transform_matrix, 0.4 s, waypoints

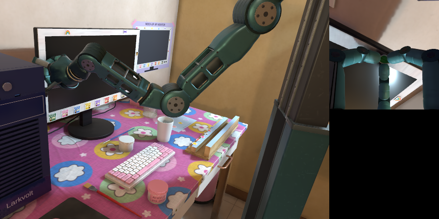R 718 66 342, 93 -36 2, -2 1 100, 13, tips 0 -16 137, 13 7 137, -13 7 137. Base. Camera 188 798 548, 14 -92 -36, -98 -19 11
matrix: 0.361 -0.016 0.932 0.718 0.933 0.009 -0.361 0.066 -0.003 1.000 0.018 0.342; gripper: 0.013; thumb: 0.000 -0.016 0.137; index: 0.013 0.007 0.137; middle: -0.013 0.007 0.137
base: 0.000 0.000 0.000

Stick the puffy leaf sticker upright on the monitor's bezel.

matrix: 0.361 -0.016 0.932 0.720 0.933 0.006 -0.361 0.065 0.000 1.000 0.017 0.342; gripper: 0.000; thumb: 0.000 -0.014 0.135; index: 0.010 0.006 0.135; middle: -0.010 0.006 0.135
